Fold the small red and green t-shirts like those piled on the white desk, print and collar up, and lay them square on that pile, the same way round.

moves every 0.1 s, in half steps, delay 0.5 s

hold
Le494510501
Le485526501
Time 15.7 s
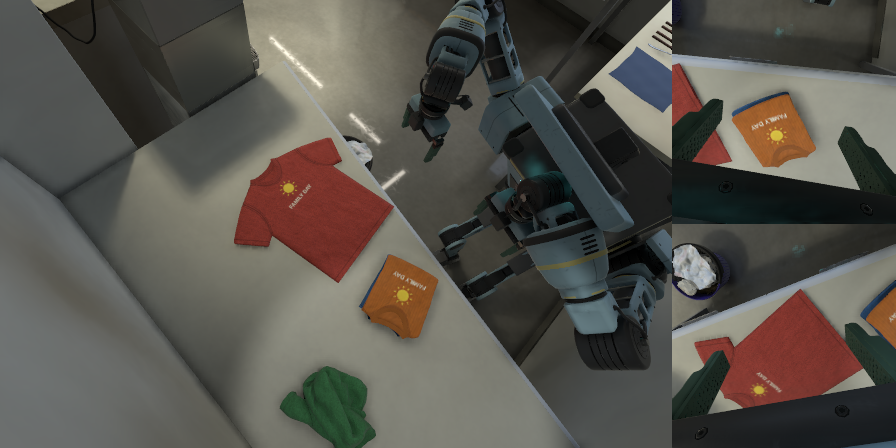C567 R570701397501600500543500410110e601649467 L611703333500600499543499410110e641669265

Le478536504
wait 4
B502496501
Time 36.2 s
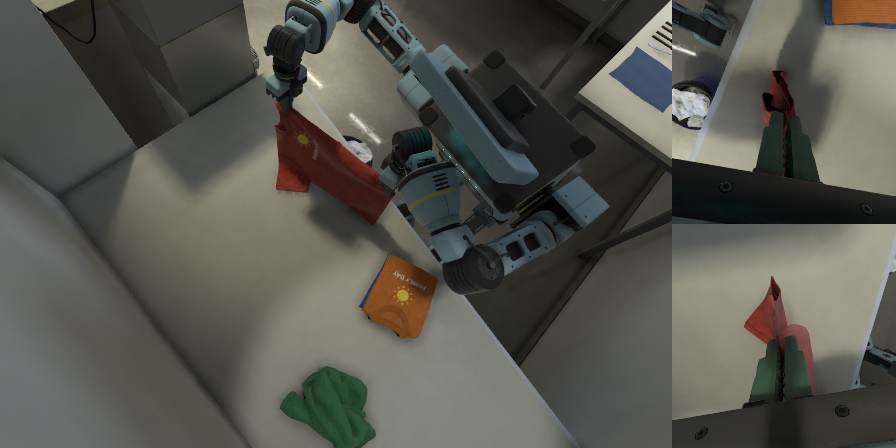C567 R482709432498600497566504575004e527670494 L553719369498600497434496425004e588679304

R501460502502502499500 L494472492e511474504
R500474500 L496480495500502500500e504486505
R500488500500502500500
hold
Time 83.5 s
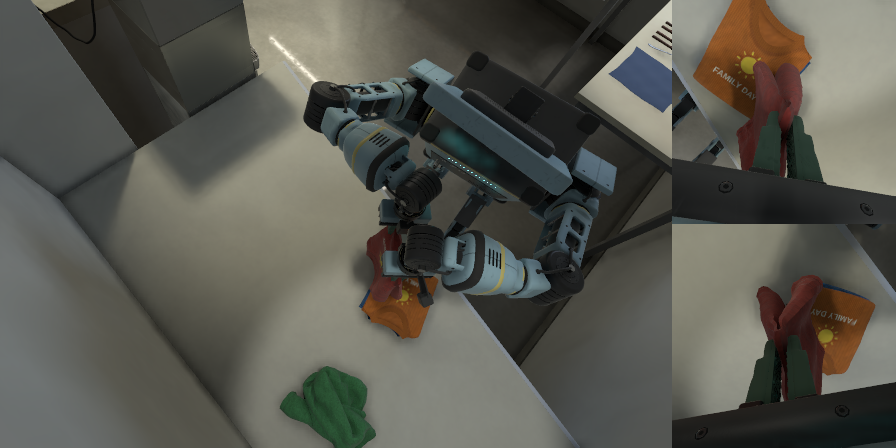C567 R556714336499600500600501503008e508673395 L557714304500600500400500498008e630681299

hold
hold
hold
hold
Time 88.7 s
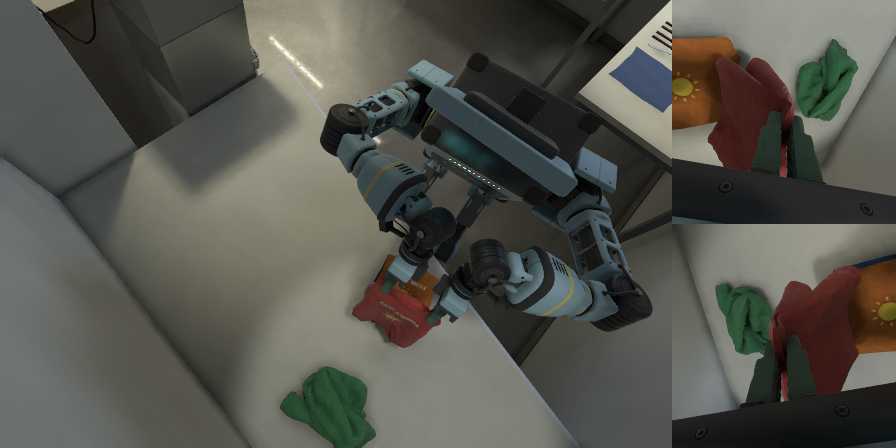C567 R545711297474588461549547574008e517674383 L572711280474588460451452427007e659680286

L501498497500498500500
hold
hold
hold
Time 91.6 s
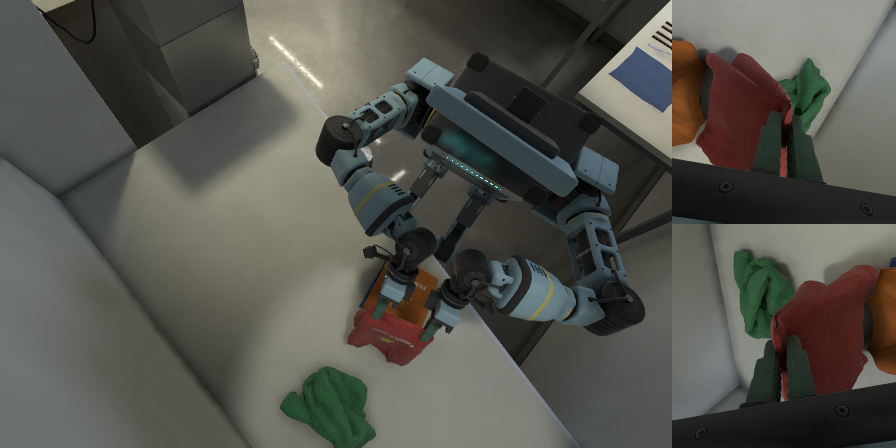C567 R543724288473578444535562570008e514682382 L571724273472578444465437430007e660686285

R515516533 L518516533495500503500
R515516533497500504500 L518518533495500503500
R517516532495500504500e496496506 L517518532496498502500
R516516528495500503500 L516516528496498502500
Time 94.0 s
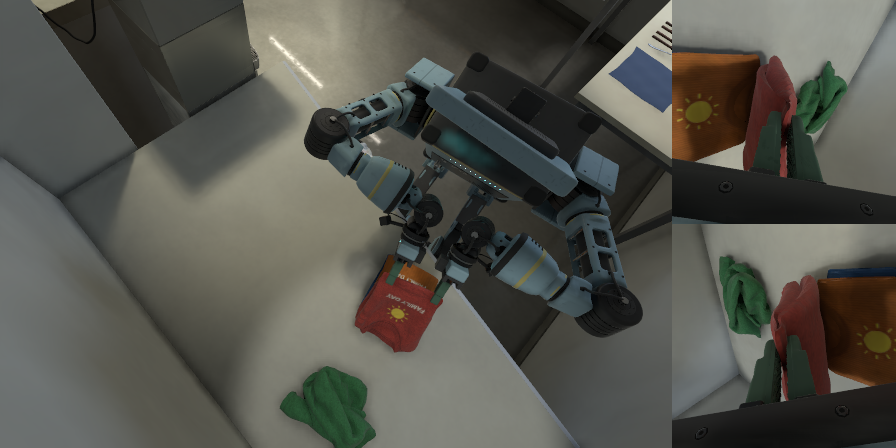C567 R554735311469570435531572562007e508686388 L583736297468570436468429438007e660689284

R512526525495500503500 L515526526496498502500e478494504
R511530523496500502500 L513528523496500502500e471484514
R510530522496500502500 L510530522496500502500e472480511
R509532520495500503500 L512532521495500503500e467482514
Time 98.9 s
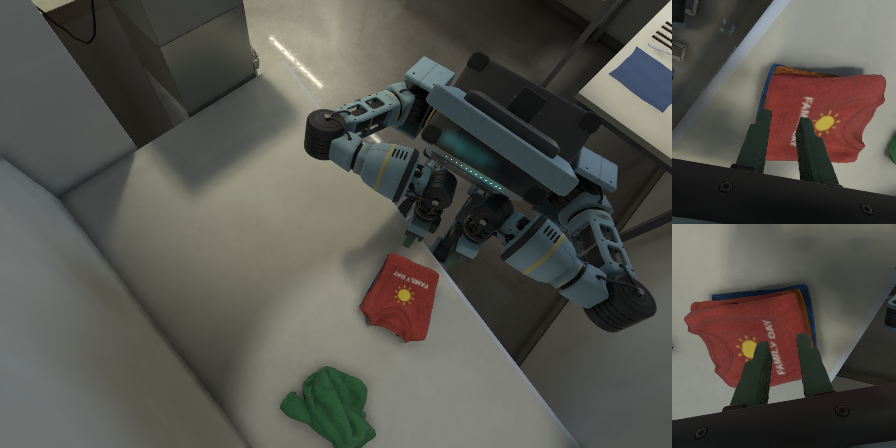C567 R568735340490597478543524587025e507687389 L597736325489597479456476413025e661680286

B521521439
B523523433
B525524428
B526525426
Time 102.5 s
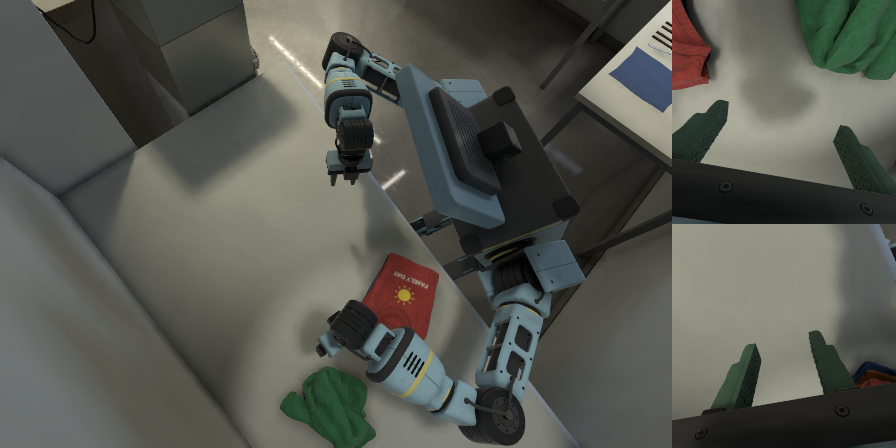C567 R522730383497600499599503514050e520689460 L517730268497600499421497438110e586689234

R481494544500518500505 L462536443499492503500
R482494542500516500500 L461540446498492501500
R481496540500516500503e523498529 L463540449498492501500
R481496535500514500500 L465536455498494501500
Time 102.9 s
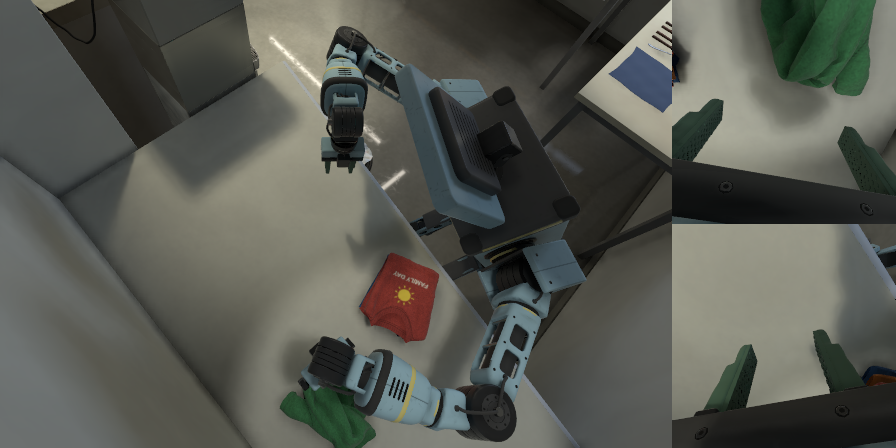C567 R519728393500600500600500502060e523690468 L508735252501600501426501433110e582691236

R484496532500512500500 L470530459500494500500
R489496528502510499500 L475528466
R490498525502508499500 L479522470499496503500
L490512483
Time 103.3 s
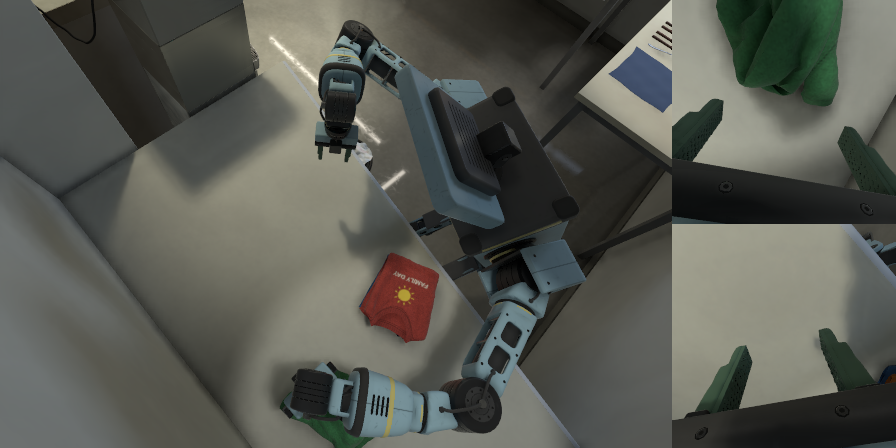C567 R515727401500600500600500491068e528691475 L501742241500600500429500429110e577695239

R499500503500500500503
R500500500 L500500500
hold
hold
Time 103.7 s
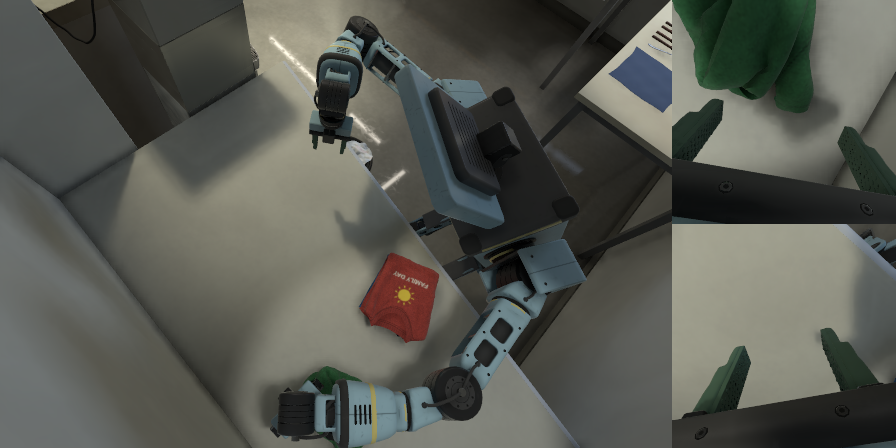C567 R512726408500600500599500483068e531692479 L495748233500600500432500427110e571698244

hold
hold
L498500501
L497500499
hold
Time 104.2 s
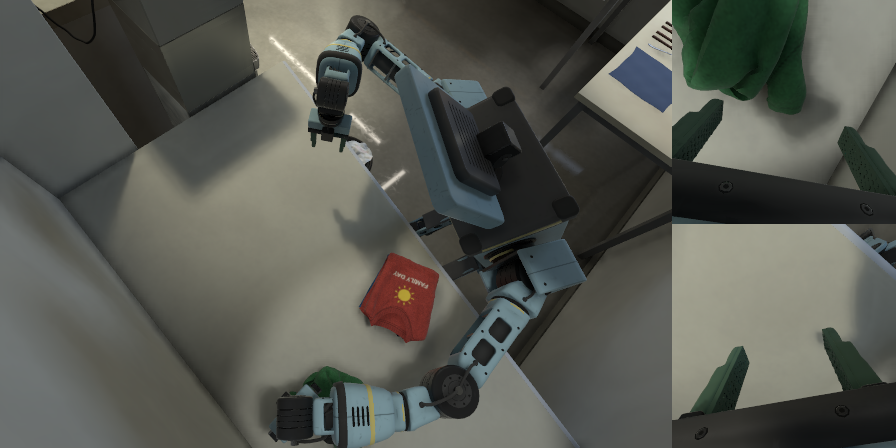C567 R512726408500600500599500483071e532692480 L495749233500600500432500426110e571698244

L498500501
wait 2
L499508498500498500495
L496520500500498500483
L492534502500496500500
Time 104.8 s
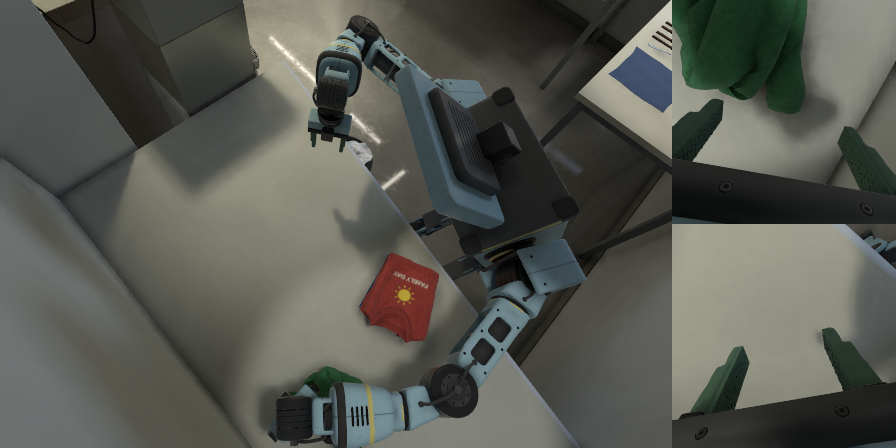C567 R512726408500600500599500483071e532692480 L494749233500600500432500426110e570698244

L489544501500494500484
L487552500500492500500
L487560500500492500491
L488562499500494500500e483526519
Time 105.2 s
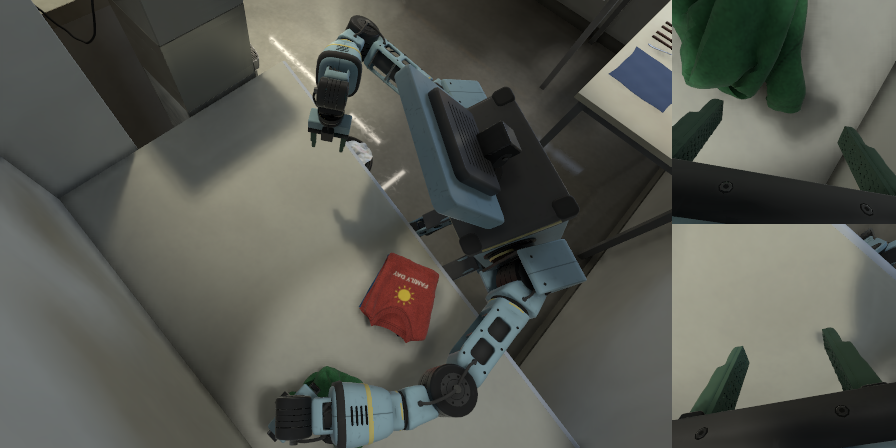C567 R512726408500600500599500483071e532692480 L494750233500600500433500426098e570699245

L491562500500496500500e484524518
L496556500
L500550500
L500536500
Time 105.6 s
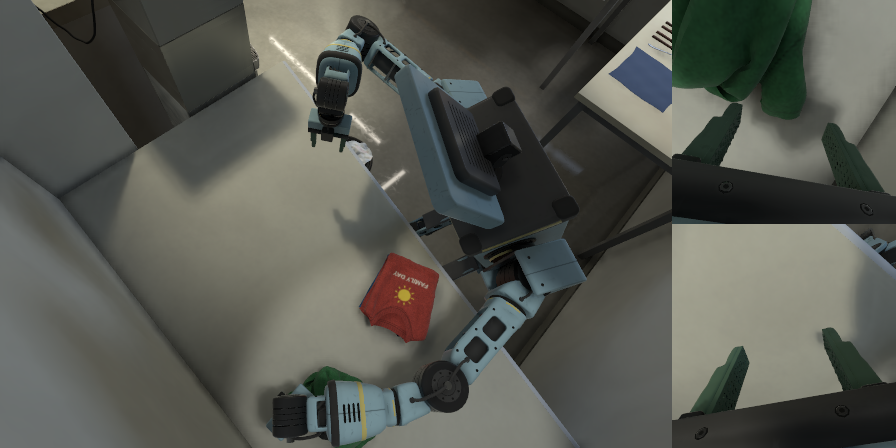C567 R512726408500600500599500483071e532692480 L491760233500600500436500423070e567705248

L500524500
L500512500
hold
hold
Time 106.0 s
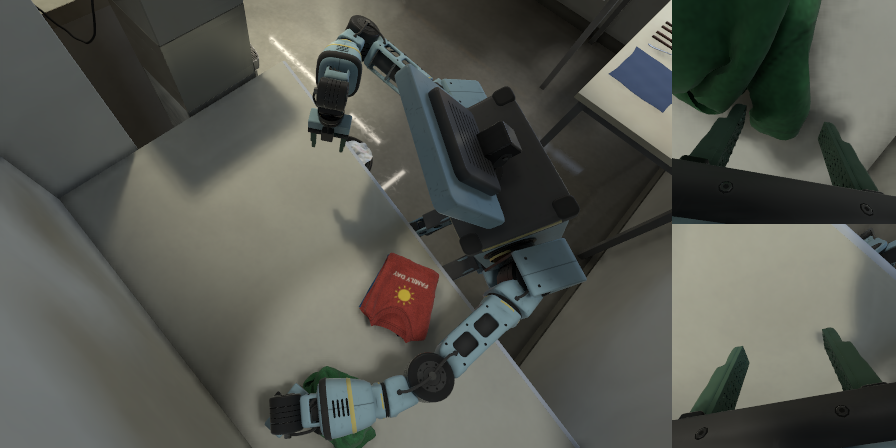C567 R512726408500600500599500483071e532692480 L490773233500600500439500421069e564711251

hold
hold
L500502500500500500485
hold
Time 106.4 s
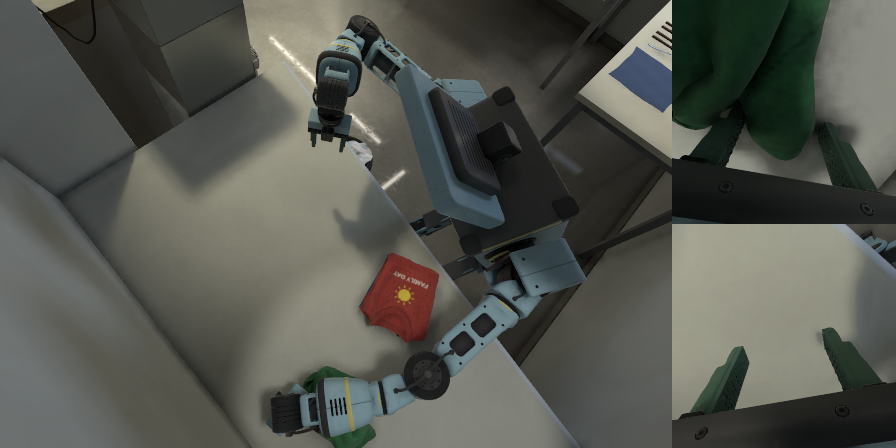C567 R512726408500600500599500483071e532692480 L490778233500600500438500421069e564712252

hold
hold
L500502500500500500483
hold
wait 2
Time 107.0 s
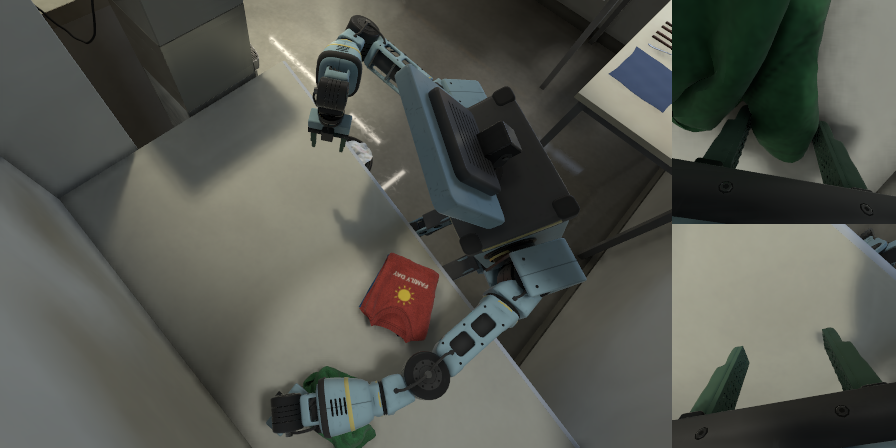C567 R512726408500600500599500483071e532692480 L490778233500600500438500421054e564712252

L499502498500500500490
L499502498500500500490
L498502501497500499491
hold
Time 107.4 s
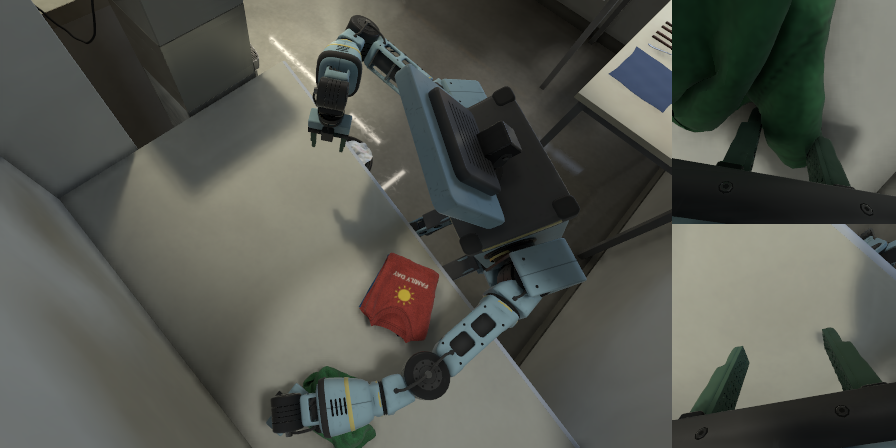C567 R512726408500600500599500483071e532692480 L490778233500600501438500421037e564712252

L500502500500500500500
L499502498500500500503
L499502498500500500491
L500502500500500500490
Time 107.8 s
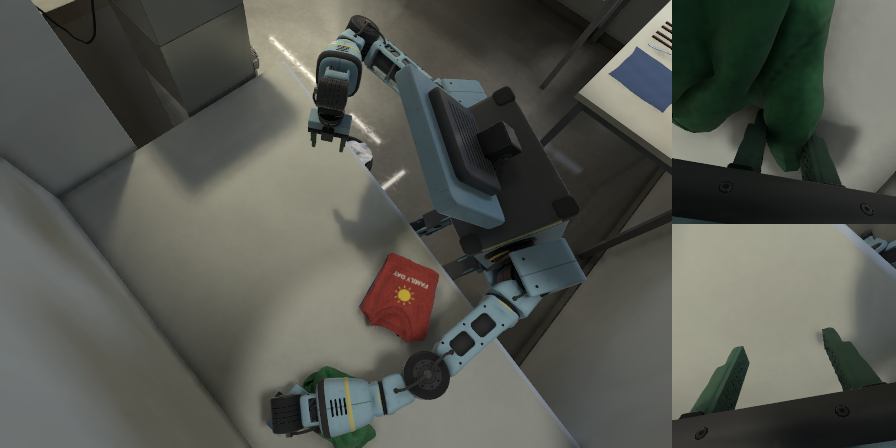C567 R512726408500600500599500483071e532692480 L490778233500600501438500421028e564713252

L500502500500498500493
L500502500500498500495
L500502500500500500500
hold
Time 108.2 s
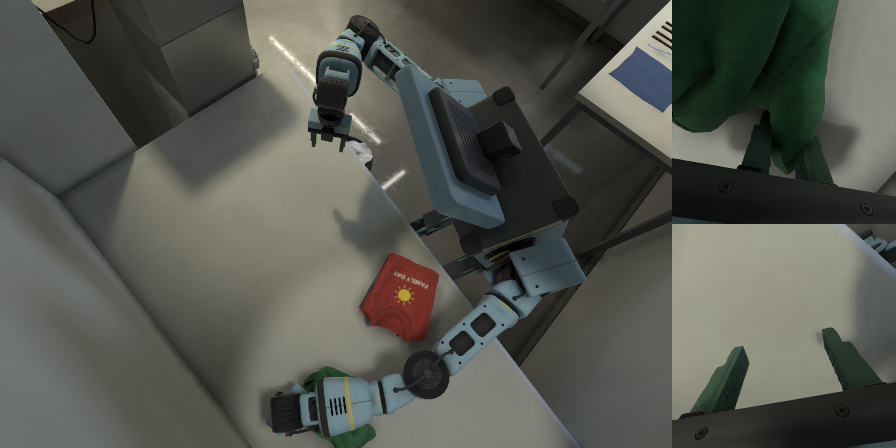C567 R512726408500600500599500483071e532692480 L490778233500600500438500421021e563713252

hold
hold
L500502500500500500490
hold
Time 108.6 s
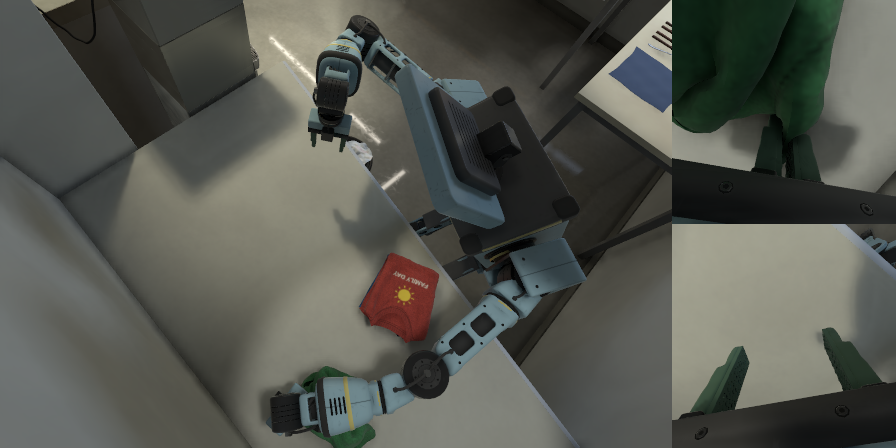C567 R512726408500600500599500483071e532692480 L490778233500600500439500421005e564713252

hold
hold
hold
hold
hold
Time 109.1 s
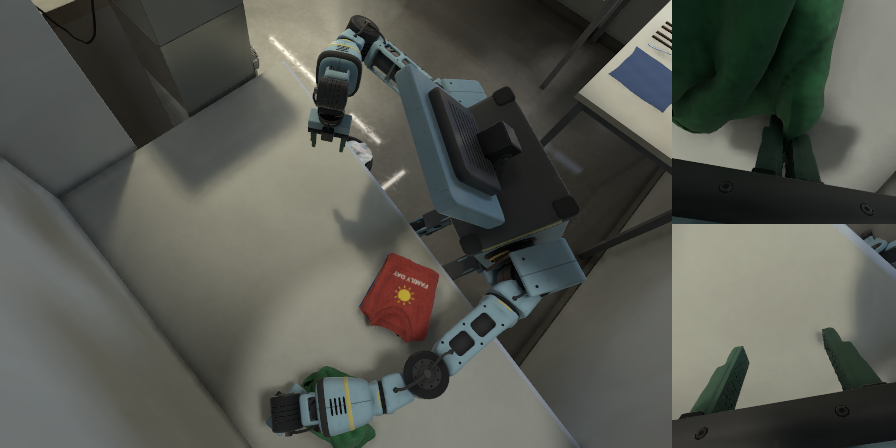C567 R512726408500600500599500483071e532692480 L490778233500600500439500421005e564713252

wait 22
L501484502499502503500
L501464506497502504500
L502448508496502506500
L502442508495504509500
L502434508494506512500
L501428511494506512500e529460473
L501424515495506513500e528456476
L501422517495506513500
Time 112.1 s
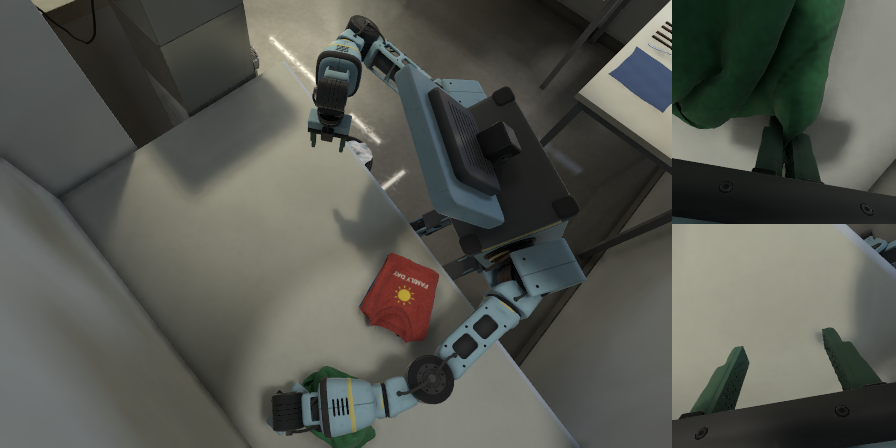C567 R512726408500600500599500483071e532692480 L490773234498600499438498422005e567709248

L501422517493506514500
L501422520490506516500
L500424522487508519500
L498422528487510524500e530468484
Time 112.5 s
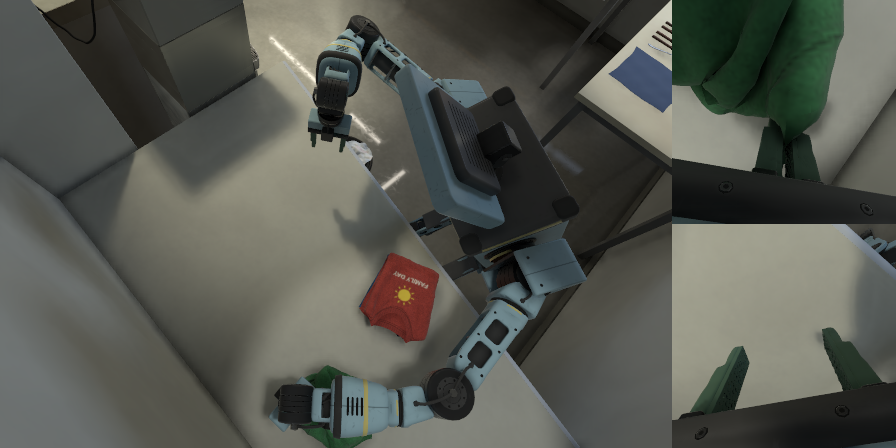C567 R512726408500600500599500483071e532692480 L490758236489599494435489424005e574700241

L497424530485510525500e527470487
L497426530484510527500e525474488
L498428532484510527500e524472491
L498424532485508525500e520472495
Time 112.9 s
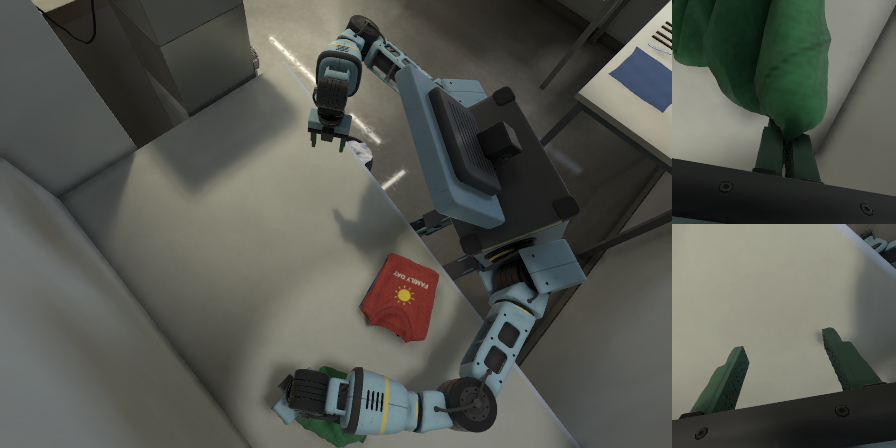C567 R512726408500600500599500483071e532692480 L491741240477597489434476429005e580694237

L498426534485508525500
L497426535485510525500
L498426534483510526500
L498424534484510527500
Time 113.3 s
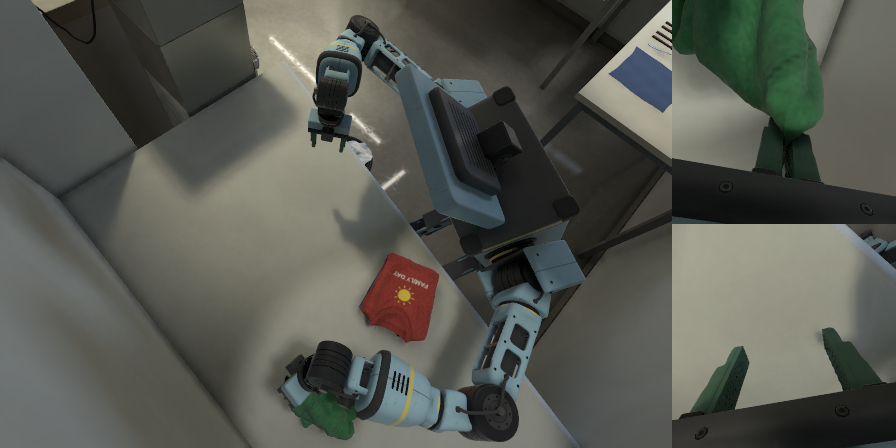C567 R512726408500600500599500483071e532692480 L490724246458589480436456438005e586687234

L498428532486510527500
L497432530485508525500e510478502
L498438528486508522500
L499444527488508521500
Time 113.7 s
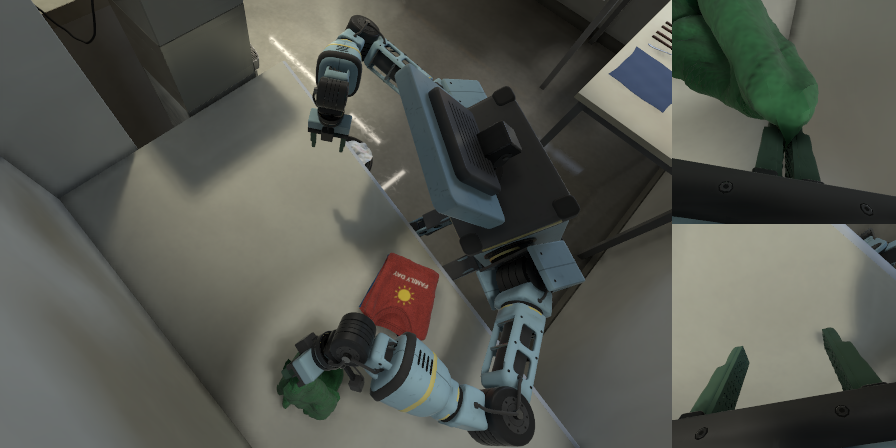C567 R512726408500600500599500483071e532692480 L489708254441576474442437448005e589683234

L500454522492506515500
L500460518494504510500
L501476511496502506500
hold
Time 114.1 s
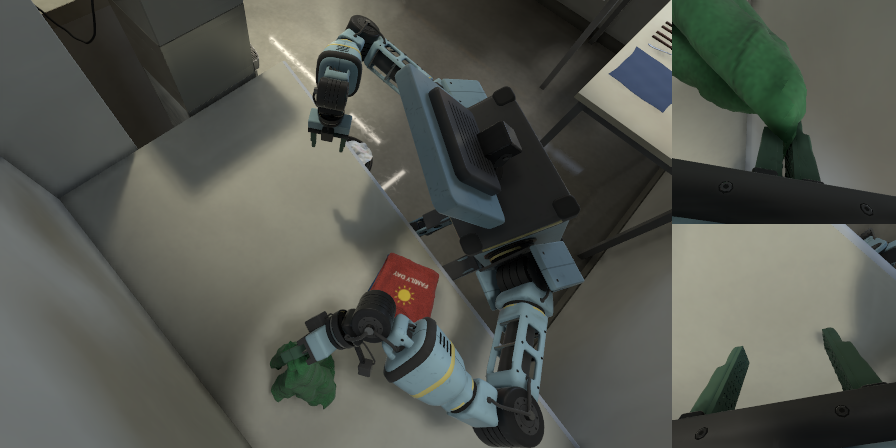C567 R512726408500600500599500483071e532692480 L489692261426560471453422460005e591679234

hold
hold
hold
hold
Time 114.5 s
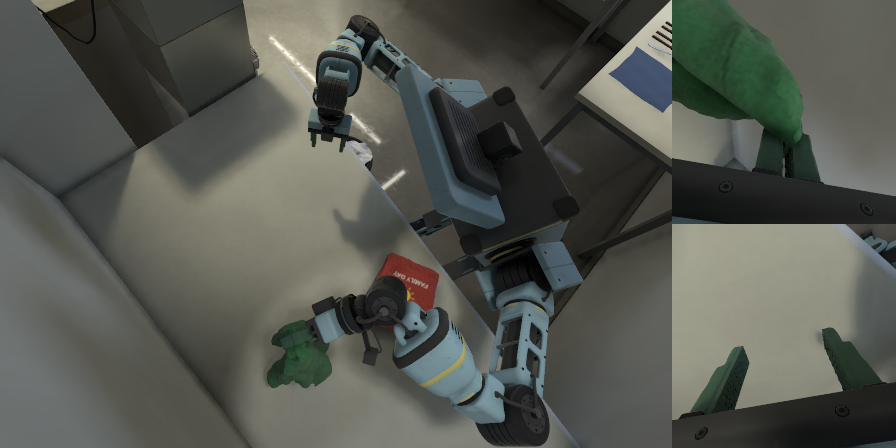C567 R512726408500600500599500483071e532692480 L489682266419550470460415467005e591677235

hold
hold
hold
hold
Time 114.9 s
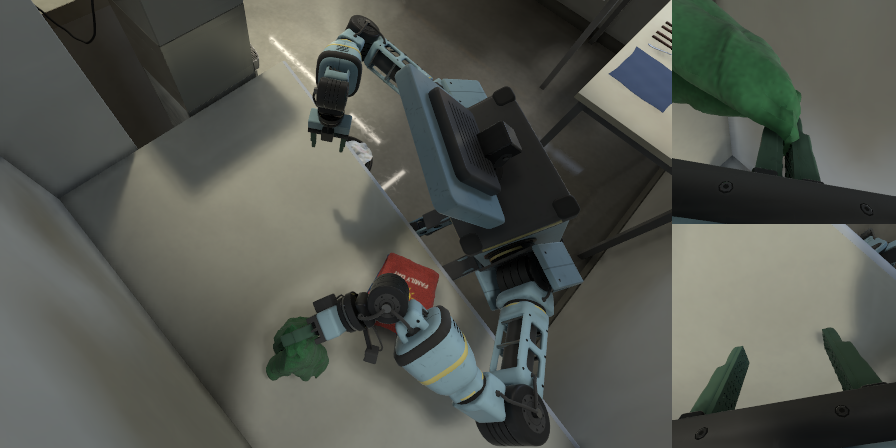C567 R512726408500600500599500483071e532692480 L489682265419550470460415467005e591677235

hold
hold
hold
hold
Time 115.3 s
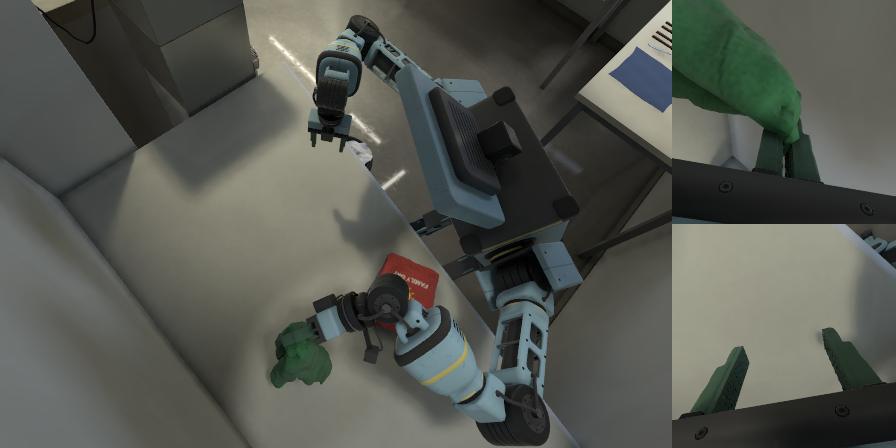C567 R512726408500600500599500483071e532692480 L489682265419550470460415467005e591677235

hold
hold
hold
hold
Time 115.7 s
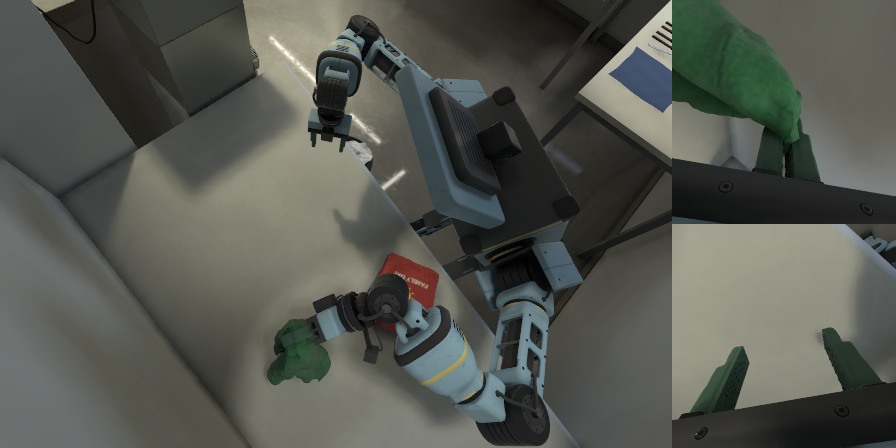C567 R512726408500600500599500483071e532692480 L489682265419550470460415467005e591677235

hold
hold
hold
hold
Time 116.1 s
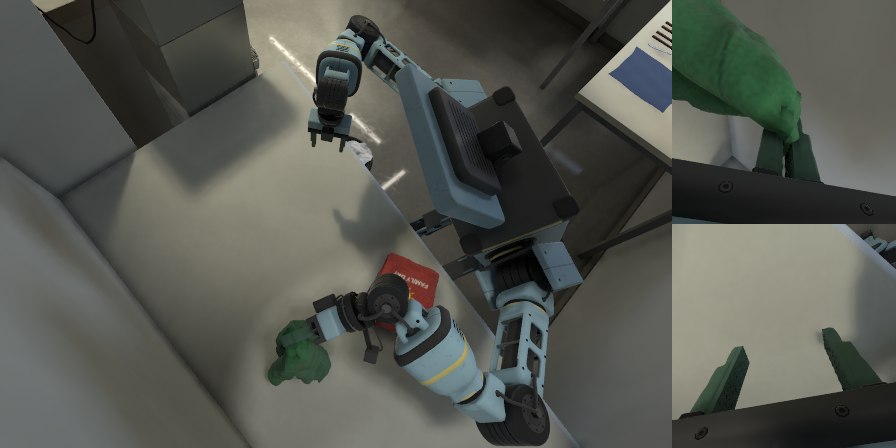C567 R512726408500600500599500483071e532692480 L489682265419550470460415467005e591677235

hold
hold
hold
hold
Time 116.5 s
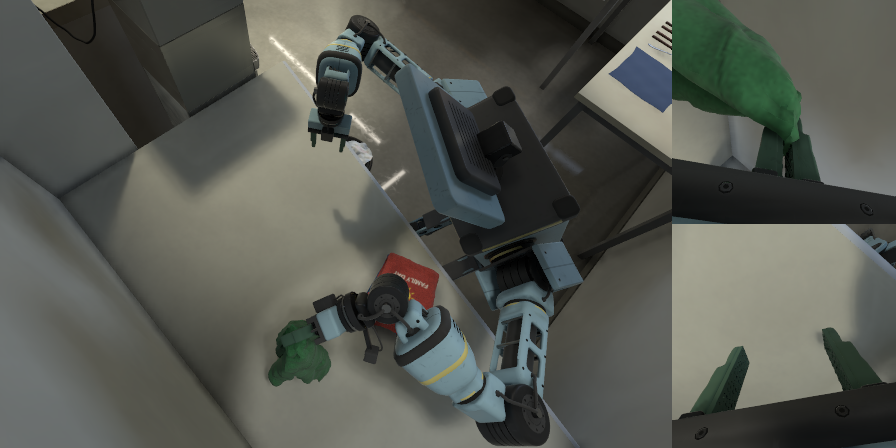C567 R512726408500600500599500483071e532692480 L489682265419550470460415467005e591677235

L502484508499500503500
L501466515498502505500
L501454521494502507500
L503448525494504510500
L502438528494504512500e490488511
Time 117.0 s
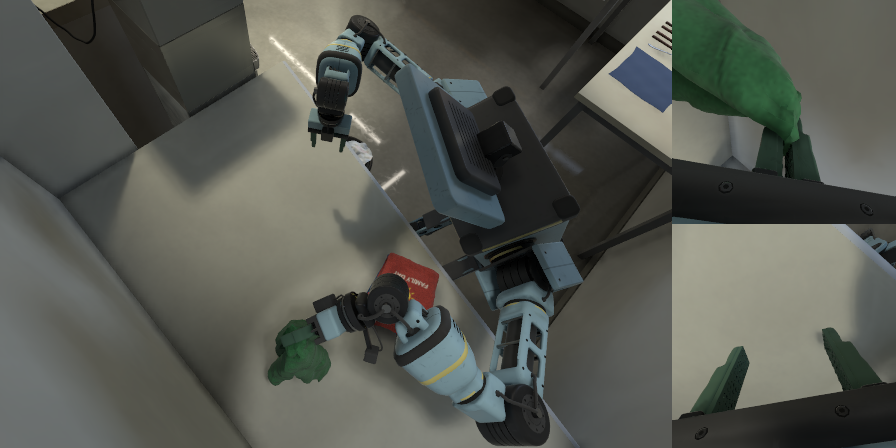C567 R512726408500600500599500483071e532692480 L489682265419550470460415467005e591677235

L503432530495506513500
L503430534493506514500
L503426534492504515500e482488518
L505426538493504514500e478490519
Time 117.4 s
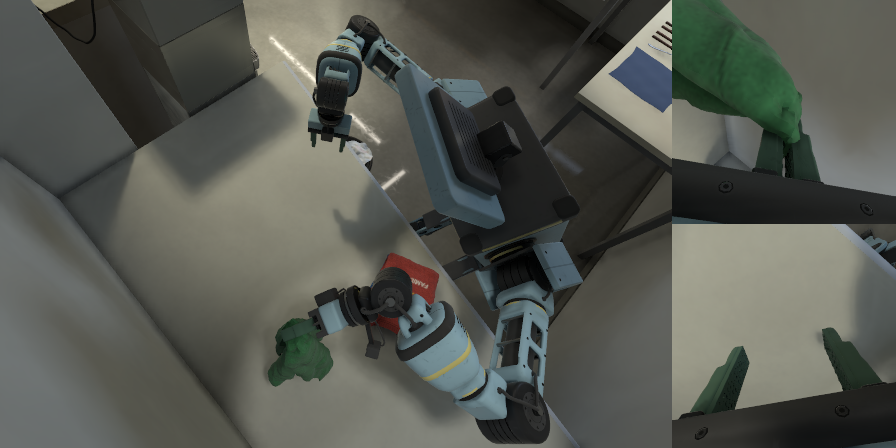C567 R512726408500600500599500483071e532692480 L489675269416546470463413469005e589674237

L505430538493506514500e481488520
L506430541493508514500e477492522
L506432546495508513500e479484526
L507438552497508512500
